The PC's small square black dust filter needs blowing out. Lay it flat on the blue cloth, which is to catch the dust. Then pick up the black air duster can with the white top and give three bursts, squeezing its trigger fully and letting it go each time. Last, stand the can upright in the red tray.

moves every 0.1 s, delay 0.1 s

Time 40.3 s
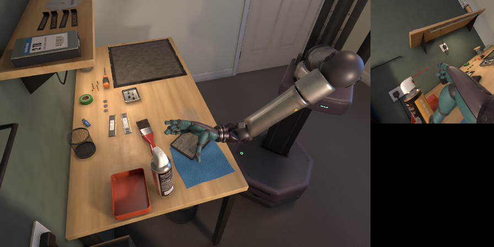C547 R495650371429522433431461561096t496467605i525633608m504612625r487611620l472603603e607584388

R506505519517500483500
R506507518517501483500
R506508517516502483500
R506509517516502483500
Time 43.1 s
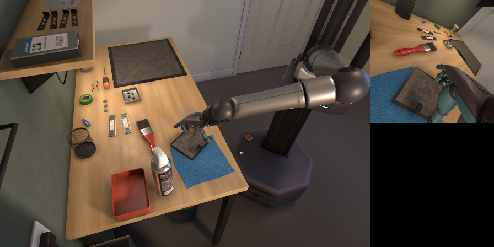C547 R505679402500600500422499563096t503473614i520622616m504563612r488558610l476560605e611597381

Rt510513508i496487506m502481473r502481464l503478463
Rt509508505i498491504m501493485r501496480l501496479
Ri499494502m500497490r500499492l500500491
Rt503503501m500498493r500502494l500500493
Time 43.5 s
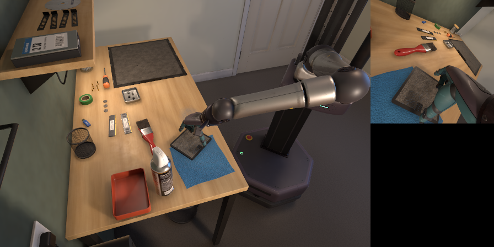C547 R505679402500600500422499563074t514486622i516607623m506543582r490539572l479538566e611597381

Rm500499494r500501496l501500496
Rm500501495r500501496l501500498
Rl500500498
Rr500500498
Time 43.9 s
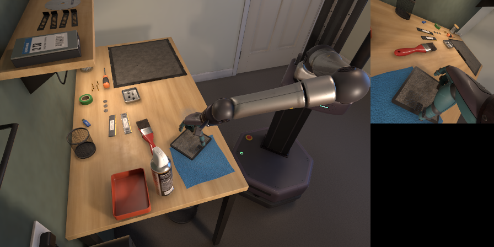C547 R505679402500600500422499563072t515488623i515606623m506544575r490540567l479538561e611597381

hold
Rt500498500i507509497l500501499
Rt499488495i507515493
Rt499486494i506513494
hold
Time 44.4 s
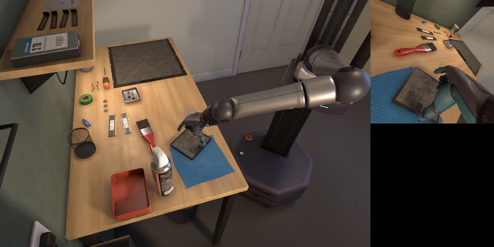C547 R505679402500600500422499563085t514481620i522618619m506544574r490540566l479539560e611597381

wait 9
R501499500
hold
hold
hold
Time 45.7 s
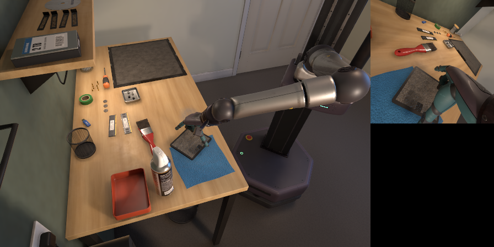C547 R505679402500600500422499563094t514473617i523622616m506544574r490540566l479539560e612597381

R499506501
R498512500
R498516500500501499500
R499515500
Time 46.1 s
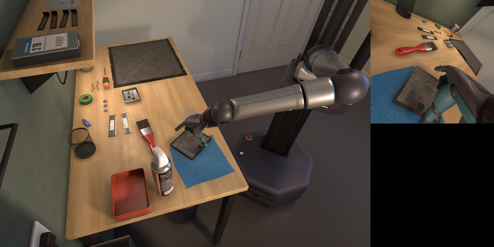C547 R504683402500600500422500563094t514473617i523622616m506544574r490540566l479539560e610599380

R500512501
R500509501
R500505500
hold
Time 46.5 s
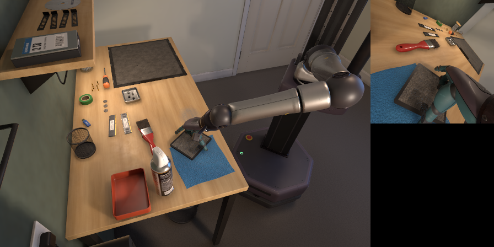C547 R504686402500600500423500564094t514473617i523622616m506544574r490540566l479539560e609601380

hold
R501500501
hold
Rt501516507i493485507
Ri492482508m500500499l500500499
Ri494486506r500500499
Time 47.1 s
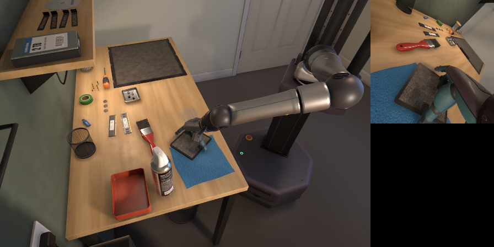C547 R505687402500600500423500564083t514481620i519614620m506544574r490540566l479539560e609601380

hold
hold
Rl501500499
Rm500500499r500500499
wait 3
R502498495500504500500
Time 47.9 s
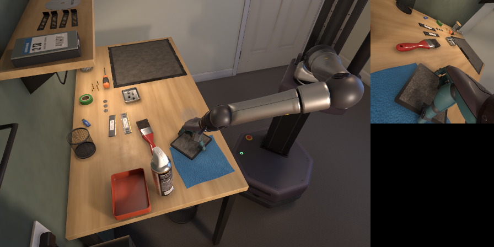C547 R505687402500600500423500564082t515481620i515612621m506544573r490540564l479539558e609601380

R505496488500508500500
R509496478500513501500
R512497472500518501500
R514498467500521501500
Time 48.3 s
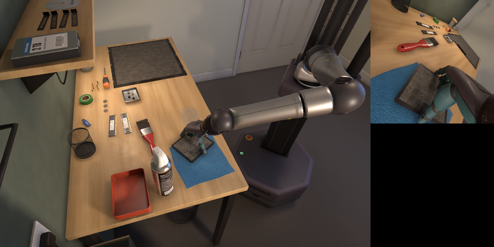C547 R507686395500600500432500574081t515481620i515611621m506544573r490540564l479539558e612606378

R514499465500522500500
R514499466500522500500
R513500468499521500500
R511502473499518500500
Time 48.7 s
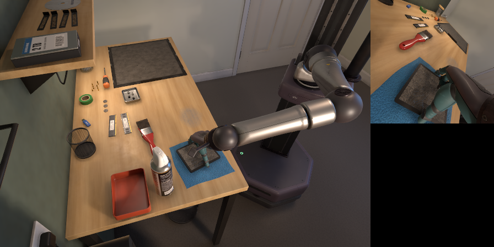C547 R512685383499600501454499589081t515481620i515611621m506544573r490540564l479539558e612614376

R508504479499513500500
R505503488500508499500
hold
hold
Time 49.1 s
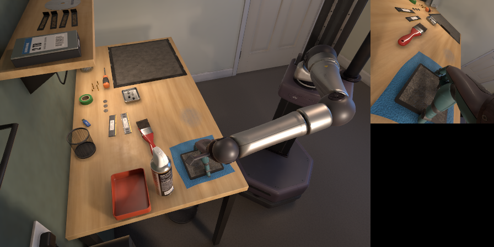C547 R514687377500600500466499594081t515481620i515611621m506544573r490540564l479539558e610616377

hold
Rt499497499i500501500m500499500r500499500
Rt500497499i501501500m500500501r500500501l501500501
Rt500497499l500500501
Rr500500501
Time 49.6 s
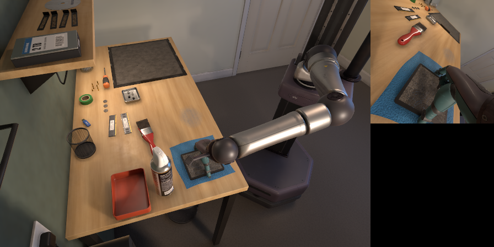C547 R514687377500600500466500594084t514478619i516612621m506544573r490540565l479539559e610616377

Rt500501500i501501500m500500501l500500501
Rr500500501
Rt500499500
Rt500499500i501501500m500500501l500500501
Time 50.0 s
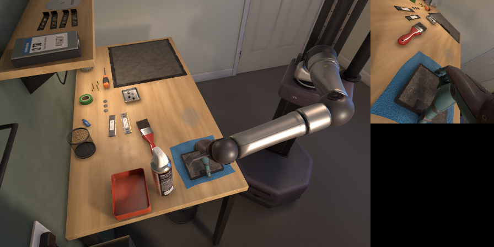C547 R514687377500600500466500594084t515479619i517613621m506544574r490540566l479539560e610616377

Rr500500501
Rt500501500
Rm500500501l500500501
Rt500499500i501501500r500500501
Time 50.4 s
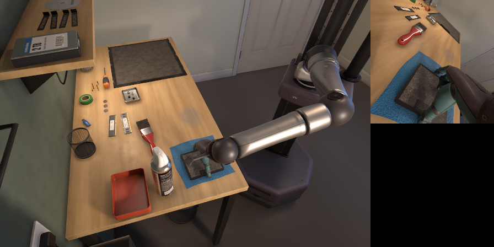C547 R514687377500600500466500594085t514478619i518614621m506544575r490540567l479539561e610616377

hold
Rt499497498i503509495m499504510r498502510l499501508
Rt499498499i503507496
R500499501500500501500i504507496m500505510r499503510l499502508
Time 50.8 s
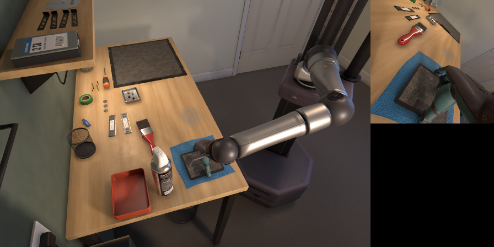C547 R514687377500600500466500594090t514476618i520617619m505545581r489540573l478539566e610616377

Ri503507496m500506510r500505510l499504508
R500498500m500507509r500505510l499504508
R500490500499499501500i501507496m500508509r500506509l500505508
R499481500498498502500i501507495m500509509r500507509l500506508
